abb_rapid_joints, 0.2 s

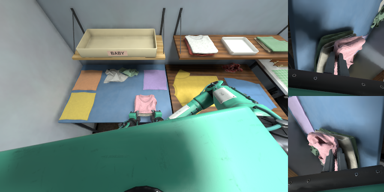R joints 50 35 -126 118 -24 -86 44, 379 -134 67, 78 8 -61, -62 22 -76, 7. L joints -2 22 -59 110 -28 -48 -25, 395 -12 66, 71 -36 -60, 65 -1 76, 8. Torso joints 792. Base. Camera 119 -13 807, 49 -9 -87, -18 -98 0
T_ROB_R: MoveAbsJ [49.6,34.5,-125.8,117.6,-23.8,-85.9,44.3], vmax, fine, tool0;
T_ROB_R: g_MoveTo 7.1;
T_ROB_L: MoveAbsJ [-2.4,22.2,-59.1,110.0,-27.9,-48.3,-24.6], vmax, fine, tool0;
T_ROB_L: g_MoveTo 7.8;
Set_torso [792.4];
Set_base [0.0,0.0,0.0];

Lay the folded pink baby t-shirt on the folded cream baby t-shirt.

T_ROB_R: MoveAbsJ [49.3,34.5,-125.8,117.6,-23.8,-85.8,44.4], vmax, fine, tool0;
T_ROB_R: g_MoveTo 5.1;
T_ROB_L: MoveAbsJ [-2.9,22.3,-59.1,110.0,-28.3,-48.1,-24.4], vmax, fine, tool0;
T_ROB_L: g_MoveTo 6.3;
Set_base [-0.1,-0.2,0.0];
